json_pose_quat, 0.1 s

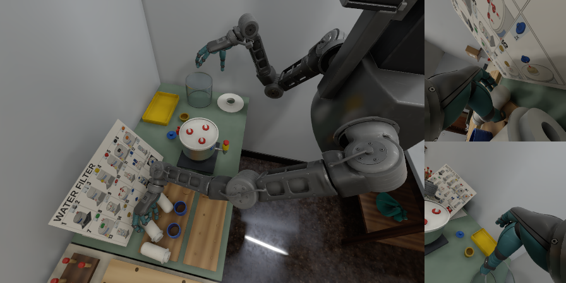R 509 -244 1114, 24 9 -97, 91 33 25, 96, tips 15 -12 123, 21 106 124, 4 106 125, -13 107 122. L 634 396 800, -25 53 -81, -54 -77 -34, 58, tips 15 -11 124, 23 -83 125, 6 -83 125, -10 -40 66. Base. Camera 374 519 1638, 8 -56 -82, -98 -19 3
{"right": {"position": [0.509, -0.244, 1.114], "rotation": [0.072, 0.567, 0.814, 0.106], "gripper": 0.096, "thumb": [0.015, -0.012, 0.123], "index": [0.021, 0.106, 0.124], "middle": [0.004, 0.106, 0.125], "ring": [-0.013, 0.107, 0.122]}, "left": {"position": [0.634, 0.396, 0.800], "rotation": [0.234, -0.921, 0.241, 0.196], "gripper": 0.058, "thumb": [0.015, -0.011, 0.124], "index": [0.023, -0.083, 0.125], "middle": [0.006, -0.083, 0.125], "ring": [-0.010, -0.040, 0.066]}, "base": [0.000, 0.000, 0.000]}

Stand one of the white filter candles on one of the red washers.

{"left": {"position": [0.633, 0.396, 0.798], "rotation": [0.234, -0.921, 0.241, 0.195], "thumb": [0.015, -0.010, 0.124], "middle": [0.006, -0.084, 0.125], "ring": [-0.010, -0.040, 0.067]}}
